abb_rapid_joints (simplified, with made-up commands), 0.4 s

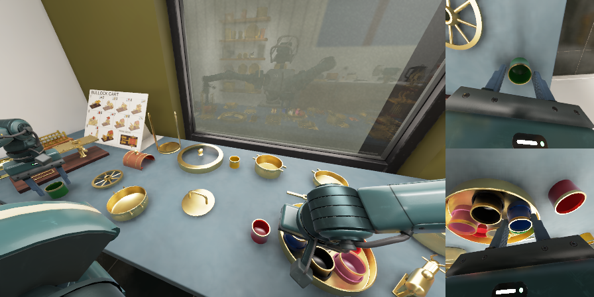R joints 121 14 -118 125 -100 62 -73, 381 -21 45, 40 4 -92, -9 100 1, 45. L joints 74 114 -83 71 -82 86 -138, 156 735 40, 0 -1 -100, -99 11 0, 56. Torso joints 263. Base. Camera 108 44 415, 75 41 -51, 48 -88 0
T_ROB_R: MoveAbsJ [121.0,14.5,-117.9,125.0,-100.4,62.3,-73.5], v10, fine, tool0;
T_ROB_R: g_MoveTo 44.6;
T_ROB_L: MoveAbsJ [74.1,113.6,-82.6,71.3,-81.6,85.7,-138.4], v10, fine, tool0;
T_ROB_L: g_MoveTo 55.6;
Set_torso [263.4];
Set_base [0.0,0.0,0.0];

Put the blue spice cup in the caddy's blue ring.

T_ROB_R: MoveAbsJ [120.5,14.2,-118.2,125.0,-101.2,62.2,-73.0], v20, fine, tool0;
T_ROB_R: g_MoveTo 35.3;
T_ROB_L: MoveAbsJ [74.2,113.6,-83.5,71.4,-81.4,84.8,-138.5], v20, fine, tool0;
T_ROB_L: g_MoveTo 51.6;
Set_base [-0.1,0.0,0.0];
